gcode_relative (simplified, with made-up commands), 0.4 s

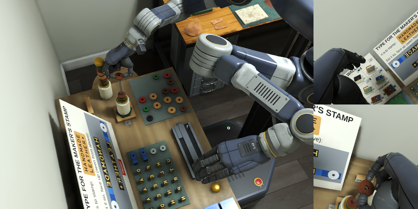R 548 -164 1074, 7 26 -96, 96 -27 0, 15, tips 18 26 107, 18 66 108, 6 45 64, -10 43 57, -22 41 51. L 420 320 1261, 25 -4 -97, -95 16 -26, 96, tips 15 12 123, 21 -106 124, 4 -106 125, -13 -107 122, -28 -104 102. Base. Camera 669 549 2022, -19 -50 -85, -94 35 0

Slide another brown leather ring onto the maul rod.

T1 G91 G1 X0.0 Y-0.9 Z-5.6 A0.0 B0.0 C0.0 S0.0
T1 M100 (middle) 0.0 -1.0 0.5
